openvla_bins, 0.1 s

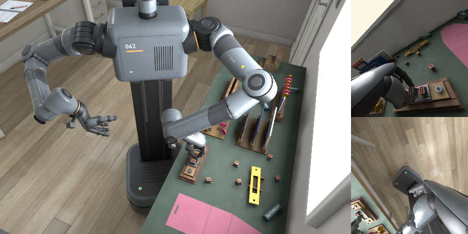R -260 33 1030, 89 12 44, -44 48 76, 96, tips 17 -13 122, 29 106 123, 6 107 125, -18 107 121. L 85 157 1123, -2 67 75, -100 -4 0, 3, tips 16 -33 123, 25 -60 124, 6 -45 63, -14 -43 56. Base. Camera 1009, 2 -67 -74

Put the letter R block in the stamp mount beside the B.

128 128 128 128 128 128 255 128 128 128 128 128 128 128 128 128 128 128 128 128 129 128 128 128 128 0 128 128 128 128 128 128 128 128 128 128 128 128 128 128 128
